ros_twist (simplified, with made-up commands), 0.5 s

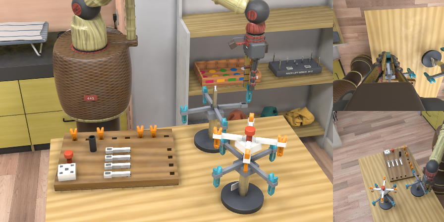R 540 643 249, 0 2 -100, 99 11 0, 13. Camera 1973 252 1059, -84 5 -54, 6 100 0

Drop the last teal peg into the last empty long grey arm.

twist: {linear: {x: -0.010, y: -0.025, z: -0.021}, angular: {x: 0.00, y: 0.00, z: 0.08}}
gripper: {position: 0.009}
